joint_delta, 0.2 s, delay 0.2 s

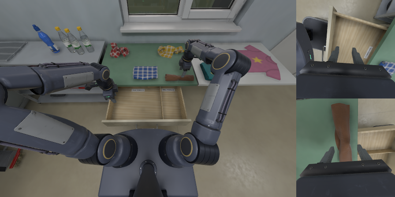R joints 6 51 4 59 -25 70 -85, 617 -271 847, 0 0 -100, -100 0 0, 72. L joints -2 10 5 122 -26 54 -57, 352 213 893, 0 0 -100, 99 17 0, 40. Torso joints 435. Base. Head 0 60. Camera 39 0 1432, 50 0 -87, 0 -100 0

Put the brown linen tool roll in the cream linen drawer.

R512527496505496466500504 B500500500
